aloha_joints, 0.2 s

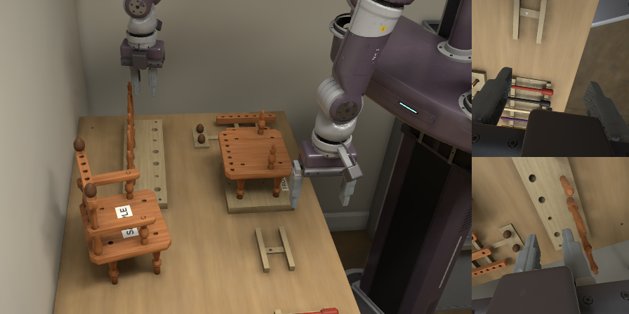R joints 30 61 -1 80 1 41 -85, 485 -436 201, -1 2 -100, 81 -58 -2, 29. L joints -19 27 30 111 1 12 -96, 362 82 204, 1 0 -100, -91 42 -1, 90. Torso joints 863. Base. Camera 970 667 925, -45 -65 -61, -84 53 6
[-0.336, 0.469, 0.527, 1.930, 0.010, 0.208, -1.675, 0.96, 0.530, 1.062, -0.015, 1.400, 0.013, 0.711, -1.486, 0.31, 0.863, 0.000, 0.000, 0.000]

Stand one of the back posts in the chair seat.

[-0.335, 0.468, 0.527, 1.930, 0.010, 0.208, -1.676, 0.96, 0.542, 1.178, -0.063, 1.222, 0.007, 0.805, -1.655, 0.31, 0.863, 0.000, 0.000, 0.001]
